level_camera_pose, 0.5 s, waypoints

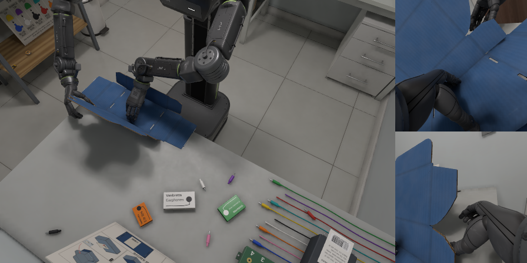R -427 893 612, 70 59 -41, -44 -11 -89, 54, tips 12 6 104, 18 73 105, 3 73 105, -11 73 102, -24 75 92. L -235 928 642, -1 100 -2, 50 2 87, 81, tips 12 11 103, 17 -87 105, 3 -89 103, -11 -90 102, -24 -87 86. Base. Camera 1740, 3 86 50, 100 -3 0
R393723403570559459456489411054t500500500i500500500m500500500r500500500l500500500 L441732410499600498550502587081t500500500i500500500m500500500r500500500l500500500 B500500500

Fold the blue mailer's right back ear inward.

R401722412573553458450500413055t501499500i500499500m500499500 L442735411500600500550500587081t500499500i500497499m501500503r500501500l500499500
